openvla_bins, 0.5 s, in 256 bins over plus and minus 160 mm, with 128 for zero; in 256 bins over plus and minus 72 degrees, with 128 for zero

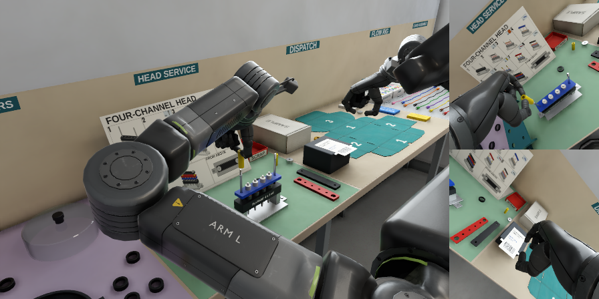R 409 -102 974, 4 90 42, -77 -24 59, 13, tips 17 27 106, 18 67 108, 6 43 74, -10 40 66, -21 39 59. L 36 15 765, 11 88 46, 51 35 -79, 2, tips 18 -34 106, 18 -58 108, 6 -44 63, -10 -42 56, -22 -42 51. Base. Camera 1390, -4 -90 -43

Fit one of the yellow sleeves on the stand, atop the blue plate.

128 128 128 128 128 128 35 128 128 128 128 128 128 128 128 128 128 128 128 128 128 128 127 131 130 131 127 130 0 128 128 128 128 128 128 128 128 128 128 128 128 128 128 128 128 128 128
